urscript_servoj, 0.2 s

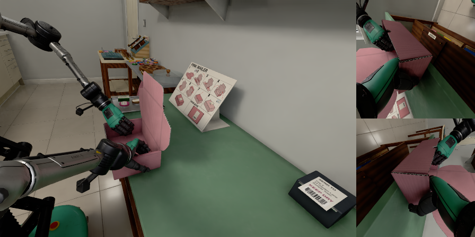R joints 75 53 -115 101 1 -9 15, 492 -131 30, 68 -3 -74, -1 100 -4, 42, tips 15 21 124, 21 82 125, 4 75 125, -12 70 122, -27 73 109. L joints 70 49 -108 104 19 -22 -8, 480 110 23, 67 13 -73, 0 98 18, 4, tips 12 -44 124, 20 -63 124, 4 -62 124, -12 -60 121, -28 -61 109. Torso joints 317. Base. Camera 375 -544 457, 43 76 -49, 89 -44 9
servoj([1.3100, 0.9193, -2.0019, 1.7643, 0.0094, -0.1547, 0.2611]) # right
rq_move(143) # right
set_thumb([0.015, 0.021, 0.124]) # right
set_index([0.021, 0.082, 0.125]) # right
set_middle([0.004, 0.075, 0.125]) # right
set_ring([-0.012, 0.070, 0.122]) # right
set_little([-0.027, 0.073, 0.109]) # right
servoj([1.2275, 0.8615, -1.8934, 1.8140, 0.3380, -0.3895, -0.1345]) # left
rq_move(244) # left
set_thumb([0.012, -0.044, 0.124]) # left
set_index([0.020, -0.063, 0.124]) # left
set_middle([0.004, -0.062, 0.124]) # left
set_ring([-0.012, -0.060, 0.121]) # left
set_little([-0.028, -0.061, 0.109]) # left
set_torso([0.317])
set_base([0.000, 0.000, 0.0000])

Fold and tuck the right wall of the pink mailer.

servoj([1.2949, 0.9358, -1.9802, 1.7583, 0.0049, -0.1201, 0.2680]) # right
rq_move(240) # right
set_thumb([0.018, 0.051, 0.114]) # right
set_index([0.020, 0.066, 0.123]) # right
set_middle([0.004, 0.066, 0.123]) # right
set_ring([-0.012, 0.073, 0.122]) # right
set_little([-0.027, 0.075, 0.109]) # right
servoj([1.2157, 0.8579, -1.8979, 1.7935, 0.3326, -0.3792, -0.1345]) # left
rq_move(255) # left
set_thumb([0.022, -0.076, 0.106]) # left
set_index([0.020, -0.051, 0.120]) # left
set_middle([0.005, -0.055, 0.121]) # left
set_ring([-0.012, -0.057, 0.120]) # left
set_little([-0.028, -0.061, 0.108]) # left
set_base([0.000, 0.000, -0.0005])
